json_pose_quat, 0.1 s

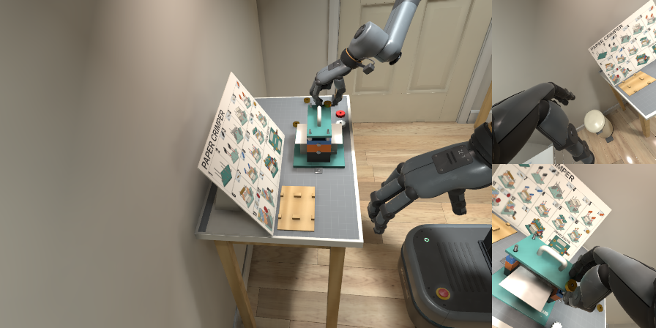R 568 -169 947, 2 0 -100, 100 -5 2, 30, tips 17 23 123, 26 70 124, 6 69 124, -13 40 66. L 478 426 1159, 0 0 -100, -100 -1 0, 96, tips 17 13 122, 29 -106 123, 6 -107 125, -18 -107 121. Base. Camera 642 778 1609, 17 -70 -69, -99 -10 -14
{"right": {"position": [0.568, -0.169, 0.947], "rotation": [0.007, 0.725, 0.688, 0.005], "gripper": 0.030, "thumb": [0.017, 0.023, 0.123], "index": [0.026, 0.070, 0.124], "middle": [0.006, 0.069, 0.124], "ring": [-0.013, 0.040, 0.066]}, "left": {"position": [0.478, 0.426, 1.159], "rotation": [0.002, 0.711, -0.703, 0.001], "gripper": 0.096, "thumb": [0.017, 0.013, 0.122], "index": [0.029, -0.106, 0.123], "middle": [0.006, -0.107, 0.125], "ring": [-0.018, -0.107, 0.121]}, "base": [0.000, 0.000, 0.000]}

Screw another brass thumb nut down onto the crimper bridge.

{"right": {"position": [0.567, -0.169, 0.951], "rotation": [0.024, 0.560, 0.827, 0.043], "ring": [-0.013, 0.040, 0.067]}, "left": {"position": [0.479, 0.427, 1.159]}}
